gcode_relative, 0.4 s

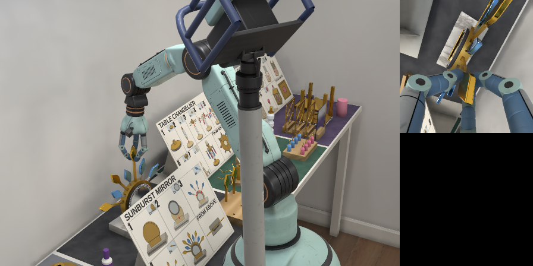R 525 -100 261, 2 13 -99, 99 -10 0, 5, tips 0 -13 146, 6 8 145, -6 8 144. Base. Camera -514 1253 1153, 45 -78 -43, -87 -50 -1

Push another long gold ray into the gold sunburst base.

G91 G1 X0.0 Y0.0 Z0.0 A0.0 B0.0 C0.0 S27.1
M100 (thumb) 0.0 -12.3 1.1
M100 (index) 12.8 4.6 2.2
M100 (middle) -11.8 4.4 3.2
